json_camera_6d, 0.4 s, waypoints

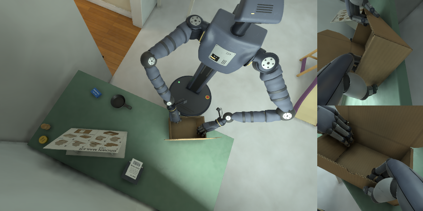R 163 98 1189, 35 17 92, 12 97 -22, 0, tips 17 39 124, 22 51 124, 2 50 124, -12 50 120, -26 48 109. L 339 203 1178, -21 70 68, 97 5 24, 41, tips 15 -32 124, 21 -87 125, 4 -87 126, -13 -86 122, -28 -70 110. Base. Camera 1981, 5 -28 -96
{"right": {"position": [0.163, 0.098, 1.189], "rotation": [0.929, -0.186, -0.319, 0.118, 0.968, -0.222], "gripper": 0.000, "thumb": [0.017, 0.039, 0.124], "index": [0.022, 0.051, 0.124], "middle": [0.002, 0.050, 0.124], "ring": [-0.012, 0.050, 0.120], "little": [-0.026, 0.048, 0.109]}, "left": {"position": [0.339, 0.203, 1.178], "rotation": [-0.131, -0.712, 0.689, 0.970, 0.053, 0.239], "gripper": 0.041, "thumb": [0.015, -0.032, 0.124], "index": [0.021, -0.087, 0.125], "middle": [0.004, -0.087, 0.126], "ring": [-0.013, -0.086, 0.122], "little": [-0.028, -0.070, 0.110]}, "base": [0.000, 0.000, 0.000]}

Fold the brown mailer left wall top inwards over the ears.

{"right": {"position": [0.163, 0.099, 1.201], "rotation": [0.930, -0.177, -0.324, 0.112, 0.971, -0.210], "gripper": 0.000, "thumb": [0.020, 0.074, 0.105], "index": [0.020, 0.034, 0.115], "middle": [0.004, 0.041, 0.120], "ring": [-0.012, 0.048, 0.119], "little": [-0.027, 0.048, 0.109]}, "left": {"position": [0.341, 0.206, 1.180], "rotation": [-0.184, -0.721, 0.668, 0.939, 0.072, 0.337], "gripper": 0.017, "thumb": [0.018, -0.053, 0.117], "index": [0.021, -0.073, 0.125], "middle": [0.004, -0.080, 0.125], "ring": [-0.013, -0.083, 0.122], "little": [-0.028, -0.084, 0.109]}, "base": [0.000, 0.000, 0.000]}
